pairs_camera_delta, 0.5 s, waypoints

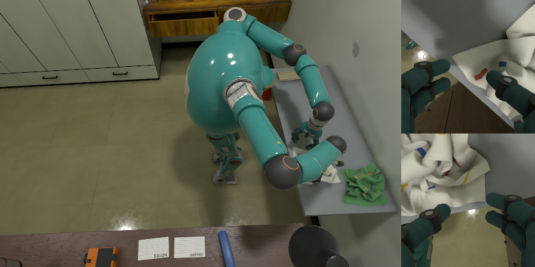R 471 167 979, 4 53 85, -16 84 -52, 40, tips 0 -29 146, 12 28 147, -12 28 147. L 475 45 1055, 3 54 84, 72 57 -39, 40, tips 0 29 145, 12 -28 146, -12 -28 146. Base. Camera 1840, -5 -53 -85

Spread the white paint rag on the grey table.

R: position x=-2 y=+33 z=+42 rotation rx=-1.4 ry=+0.0 rz=+0.1 grip=+1 thumb thumb_x=+0 thumb_y=+0 thumb_z=+0 index index_x=+0 index_y=+0 index_z=+0 middle middle_x=+0 middle_y=+0 middle_z=+0 | L: position x=-3 y=+25 z=+47 rotation rx=+0.6 ry=+6.4 rz=+10.4 thumb thumb_x=+0 thumb_y=-1 thumb_z=+0 index index_x=+0 index_y=+0 index_z=+0 middle middle_x=+0 middle_y=+0 middle_z=+0
